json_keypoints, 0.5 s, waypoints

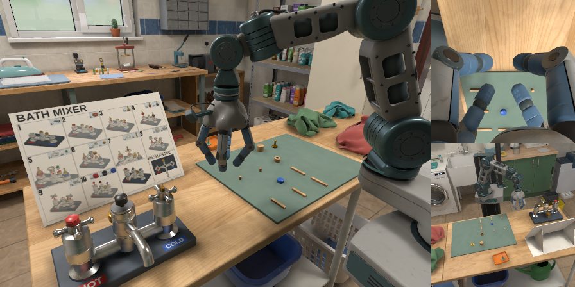R 428 335 166, 0 0 -100, 85 -53 0, 42, tips 0 -31 157, 31 0 158, 0 31 157, -30 0 157. Base. Camera -105 592 478, 84 -36 -41, -39 -92 2
{"arm": {"points": [427.6, 335.4, 286.4, 401.6, 351.5, 166.3, 454.4, 318.8, 166.5], "thumb": [0.0, -30.6, 157.0], "index": [30.6, 0.0, 157.7], "middle": [0.0, 30.6, 157.4], "ring": [-30.4, 0.0, 157.2]}, "base": [0.0, 0.0, 0.000]}

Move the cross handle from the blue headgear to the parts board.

{"arm": {"points": [386.1, 499.9, 298.1, 360.0, 516.6, 178.0, 413.2, 483.7, 178.1], "thumb": [0.0, -31.0, 157.0], "index": [30.4, 0.0, 157.7], "middle": [0.0, 31.5, 157.6], "ring": [-30.5, 0.0, 157.1]}}
